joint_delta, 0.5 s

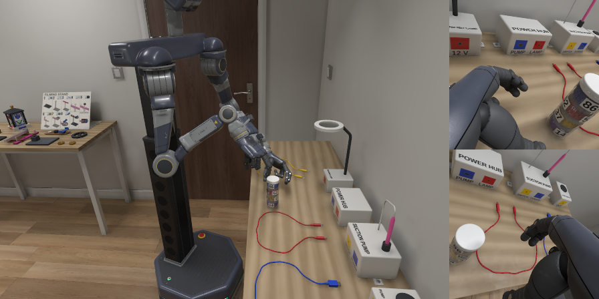R joints 50 11 -79 118 -15 -93 41, 417 -128 202, 0 0 -100, 97 -24 0, 77, tips 15 1 125, 24 92 125, 6 93 125, -10 40 66, -21 39 59. L joints 84 29 -127 84 29 -6 62, 447 38 71, 14 -80 -59, -98 -18 0, 77, tips 15 0 124, 24 -93 125, 6 -93 126, -10 -41 65, -21 -40 58. Torso joints 717. Base. Camera 731 -1014 729, -41 81 -42, 90 43 -5

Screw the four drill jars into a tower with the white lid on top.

R503496498500495500499501i500500500m500500500r500500500l500500500 L503534490520516505510501t500500500i500500500m500500500r500500501l500500501 B500500500
